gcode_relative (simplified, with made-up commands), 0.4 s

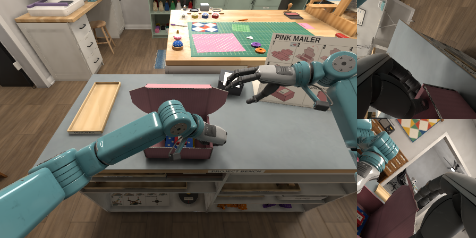R 539 -187 1023, 21 56 -80, 5 81 58, 78, tips 15 0 124, 21 93 126, 5 94 126. L 463 -111 870, 36 -9 -93, 7 100 -7, 3, tips 15 -37 123, 20 -55 125, 5 -56 125. Base. Head 0 48. Camera 158 0 1331, 67 0 -74, 0 -100 0

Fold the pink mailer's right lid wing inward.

T1 G91 G1 X28.6 Y-27.2 Z-43.2 A6.9 B4.9 C-8.4 S78.0
T2 G91 G1 X0.0 Y0.0 Z0.0 A0.0 B0.0 C0.0 S0.0
